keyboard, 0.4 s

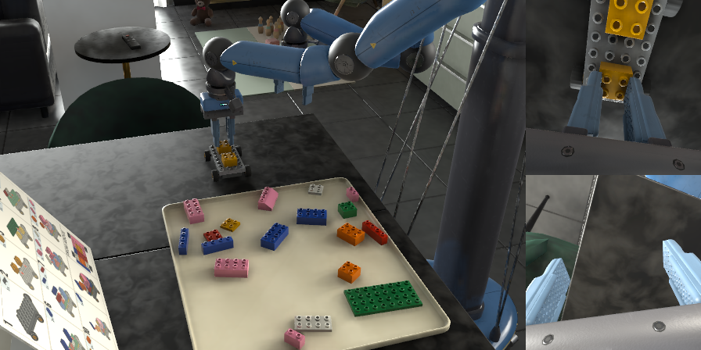R 76 702 1529, -1 100 0, 70 1 -71, 94. L -105 728 1319, 0 100 0, -97 0 -26, 25. Base. Camera 1542, -1 53 85, 100 1 0

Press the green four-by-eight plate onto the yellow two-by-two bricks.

L> r2 z15
